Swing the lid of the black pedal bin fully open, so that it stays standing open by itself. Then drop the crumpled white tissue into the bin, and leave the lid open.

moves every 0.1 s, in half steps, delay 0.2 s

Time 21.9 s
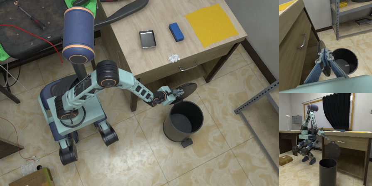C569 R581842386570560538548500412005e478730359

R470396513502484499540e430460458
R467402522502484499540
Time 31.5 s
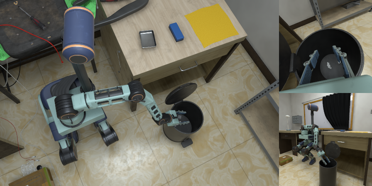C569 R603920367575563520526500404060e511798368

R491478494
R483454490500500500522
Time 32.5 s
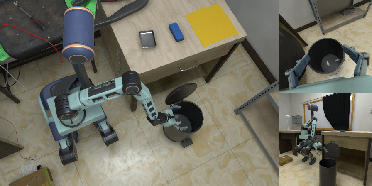C569 R591887358575563520526500403132e505767366

R495488496
hold
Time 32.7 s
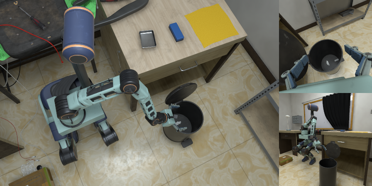C569 R589883357575563520526500403137e503761366

R502500499
hold
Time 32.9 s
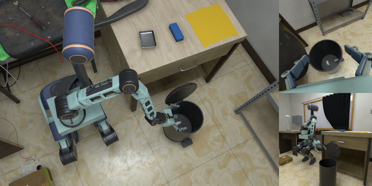C569 R589882356575563520526500403137e502760365

hold
hold
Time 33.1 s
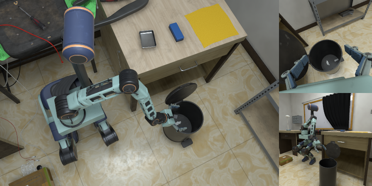C569 R589882356575563520526500403137e502760365

hold
hold
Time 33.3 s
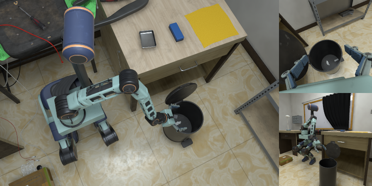C569 R589882356575563520526500403137e502760365

hold
hold
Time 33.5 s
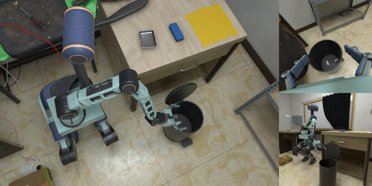C569 R589882356575563520526500403137e502760365

hold
hold
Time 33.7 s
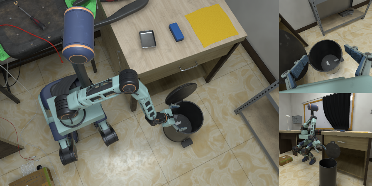C569 R589882356575563520526500403137e502760365

done
